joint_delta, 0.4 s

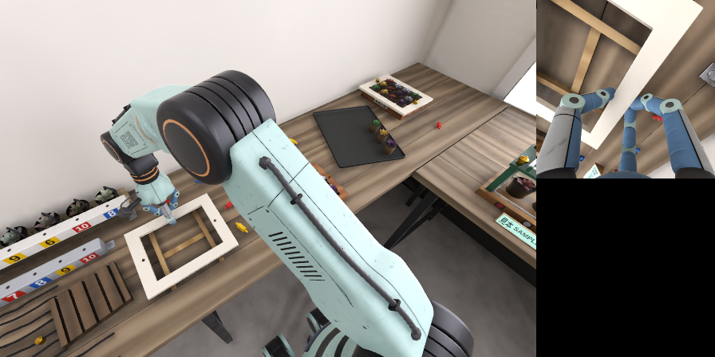R joints -22 41 78 -1 61 19, 494 218 40, -16 0 -99, 99 5 -16, 17, tips 0 -24 146, 6 11 140, -6 12 140. Torso joints 236. Base. Camera 39 170 657, 53 -33 -78, -52 -85 0

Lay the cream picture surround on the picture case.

R500495497500509500485t500529483i484483485m517482484 B500500500
